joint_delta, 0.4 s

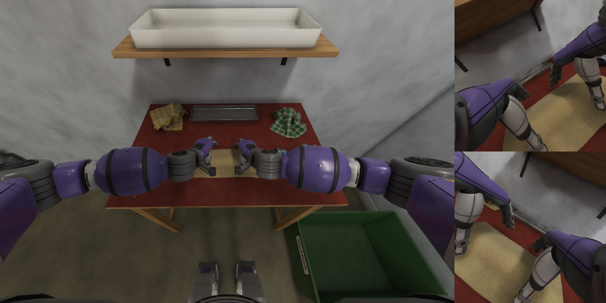R joints 62 41 -91 110 3 -56 89, 443 -50 40, 16 17 -97, 97 16 19, 96, tips 15 -10 124, 21 104 125, 4 104 125, -13 105 122. L joints 62 43 -90 114 0 -57 89, 442 61 53, 21 -17 -96, -96 15 -23, 96, tips 15 11 123, 21 -104 124, 4 -104 125, -12 -105 121. Torso joints 521. Base. Head 0 54. Camera 98 0 567, 58 0 -81, 0 -100 0

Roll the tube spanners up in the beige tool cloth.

R477499496498435501527500t500500500i500499500m500501500r500500500 L472482502468463511518500t500500500i500500501r500500500 E500500
